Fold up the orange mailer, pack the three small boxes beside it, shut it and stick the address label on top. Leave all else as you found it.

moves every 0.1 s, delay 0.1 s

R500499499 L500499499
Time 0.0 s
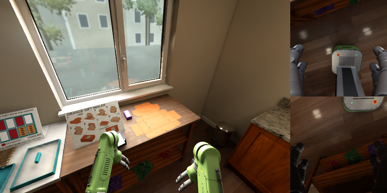C530 R562669317500600500401500489126t518426647i518574647m482574647r482426647e549634246 L455680343500600500599500511126t518574647i518426647m482426647r482574647e452636268 E494530

B501498501
B504494502
B508489504
B511483506
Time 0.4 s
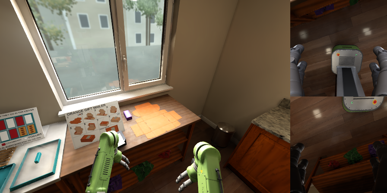C530 R562669318500600500401500489126t518426647i518574647m482574647r482426647e550634248 L456680344500600500599500511126t518574647i518426647m482426647r482574647e453636269 E494530

B515477508
B519472510
B523467512
B526462514
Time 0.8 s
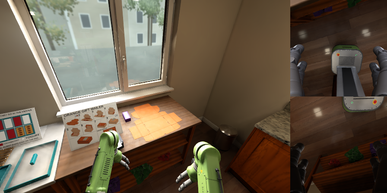C530 R562669318500600500401500489126t518426647i518574647m482574647r482426647e549634247 L455680343500600500599500511126t518574647i518426647m482426647r482574647e452636269 E494530

B529458516
B531455517
B534451518
B536448519
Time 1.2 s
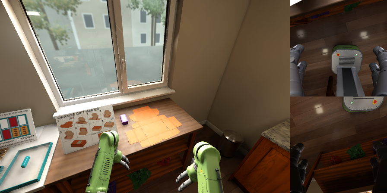C530 R562669318500600500401500489126t518426647i518574647m482574647r482426647e549634247 L455680343500600500599500511126t518574647i518426647m482426647r482574647e452636269 E494530

B538445520
L501500500 B539443521
B541441522
R500500499 B542440522
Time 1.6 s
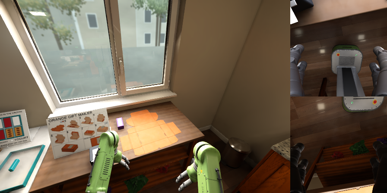C530 R562669318500600500401500489126t518426647i518574647m482574647r482426647e549634247 L455680343500600500599500511126t518574647i518426647m482426647r482574647e452636269 E494530

B541440522
B541440522
B541441522
B540443522
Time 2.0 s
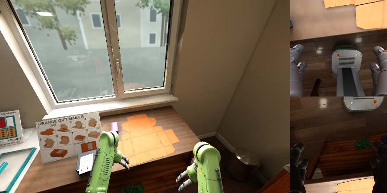C530 R561669317500600500401500489126t518426647i518574647m482574647r482426647e548634246 L455680343500600500599500511126t518574647i518426647m482426647r482574647e451636268 E494530

B539444521
B538446520
B536448519
B533451518
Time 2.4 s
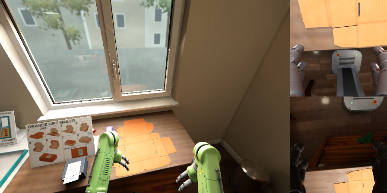C530 R561669317500600500401500489126t518426647i518574647m482574647r482426647e548634246 L455680343500600500599500511126t518574647i518426647m482426647r482574647e451636268 E494530

B531455516
B528460515
B525464513
B521469512
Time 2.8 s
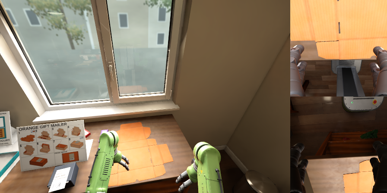C530 R561669317500600500401500489126t518426647i518574647m482574647r482426647e548634245 L455680342500600500599500511126t518574647i518426647m482426647r482574647e451636267 E494530

B518473510
B514479508
B511484505
B507490503
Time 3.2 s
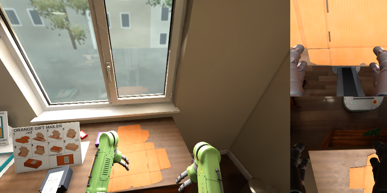C530 R561669317500600500401500489126t518426647i518574647m482574647r482426647e548634245 L455680342500600500599500511126t518574647i518426647m482426647r482574647e451636267 E494530

hold
hold
hold
E503507
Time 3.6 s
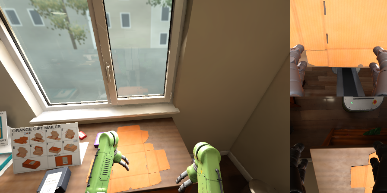C530 R561669317500600500401500489126t518426647i518574647m482574647r482426647e549634246 L455680343500600500599500511126t518574647i518426647m482426647r482574647e452636268 E494530

E511530
E522561
E532588
E535597
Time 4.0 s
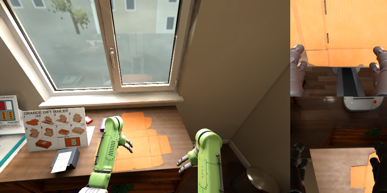C542 R568665314500600500400500496126t518426647i518574647m482574647r482426647e550630244 L464676348500600500600500504126t518574647i518426647m482426647r482574647e455631273 E498542

E531583
E520553
hold
hold
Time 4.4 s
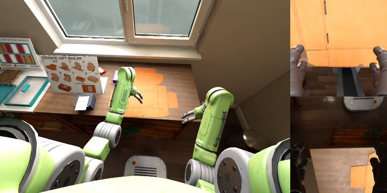C558 R577659310500600500400500507126t518426647i518574647m482574647r482426647e552624243 L477670355500600500600500493126t518574647i518426647m482426647r482574647e460626282 E504558

hold
hold
hold
hold
R506498499500498496500t500503500i500497500m500497500r500503500 L493501500501500502500
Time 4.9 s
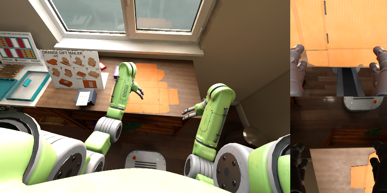C559 R577659310500600500400500507126t518426647i518574647m482574647r482426647e551624243 L477670355500600500600500493126t518574647i518426647m482426647r482574647e460626282 E504559

R515496500500496492500t500509500i500491500m500491500r500509500 L485503501503500505500
R528493503499494487500t500512500i500488500m500488500r500512500e502494505 L480504504504500508500e499503497
R540489507499492482500t500510500i500489500m500489500r500511500e503492510 L477505507505500510500
R550483511498491478500t500507500i500489500m500489500r500511500e505496514 L472505511507501513500
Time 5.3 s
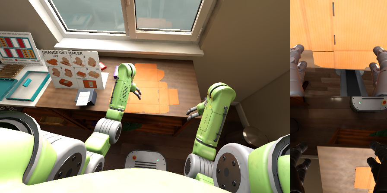C559 R587658311514599499401514500110t518437647i518563647m482563647r482437647e552623245 L470672357491600504599509493126t518574647i518426647m482426647r482574647e459627281 E504559

R555478513497490475500t500506500i500489500m500489500r500511500e507498516 L467506513508502516500
R555472513496489474500t500505500i500489500m500489500r500511500e507499517 L466503513509502516500e500504498
R552468512495489475500t500506500i500489500m500489500r500511500 L468500513509502516500
R550462511494490474500t500507500i500489500m500489500r500511500 L468497514509504517500
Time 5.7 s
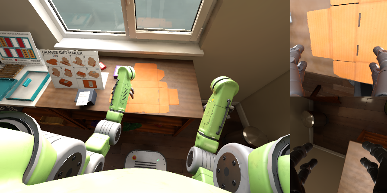C559 R610647317547588499413546484090t518444647i518550647m482550647r482450647e555621252 L456674363470594515595531493126t518574647i518426647m482426647r482574647e459629278 E504559

R550457512493490473500t500508500i500489500m500489500r500511500 L467495516510505518500
R544455513492491474500t500509500i500496500m500496500r500504500 L469493516510505518500
R538454512492492475500t500509500i500496500m500496500r500504500 L472491516510505517500
R534450513491492475500t500509500 L475488516510506517500
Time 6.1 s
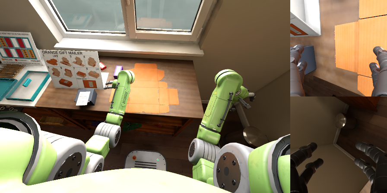C559 R631628323576565499438571467070t518455647i518540647m482540647r482460647e558621260 L442671370449581530583555492126t518574647i518426647m482426647r482574647e458632276 E504559

R533445514489492474500t500505500i500486498m500486498r500514498 L477485517510507518500
R528442515488492474500t500501500i500499500m500499500r500501500 L481482519510509518500
R522443516487493475500t500501500 L484480520511510518500
R517442517486493474500 L488480519510510517500
